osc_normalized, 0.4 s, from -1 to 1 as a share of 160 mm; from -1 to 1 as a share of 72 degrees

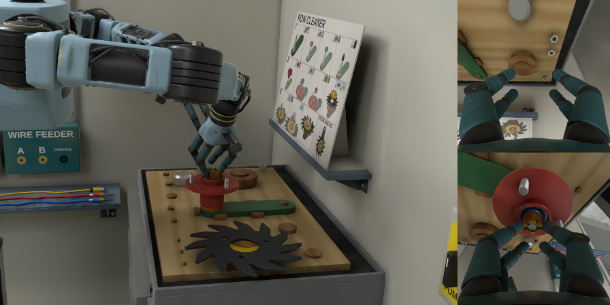R 432 52 134, -13 36 -92, -94 -34 0, 24, tips 18 -21 132, 19 19 132, -19 17 131, -19 -16 131. L 452 273 176, 43 -1 -90, 1 100 0, 53, tips 18 35 131, 19 -35 131, -19 -34 131, -19 34 131. Base. Camera 217 -1198 563, 19 93 -30, 98 -19 4

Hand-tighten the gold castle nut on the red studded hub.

[0.000, 0.000, 0.000, 0.000, 0.000, 0.000, 0.88, 0.000, 0.076, -0.037, 0.000, -0.128, -0.055, 0.000, -0.126, -0.051, 0.000, 0.127, -0.051, 0.000, 0.000, 0.000, 0.000, 0.000, 0.000, 0.06, 0.000, 0.000, 0.000, 0.000, 0.000, 0.000, 0.000, 0.000, 0.000, 0.000, 0.000, 0.000, 0.000, 0.000, 0.000]
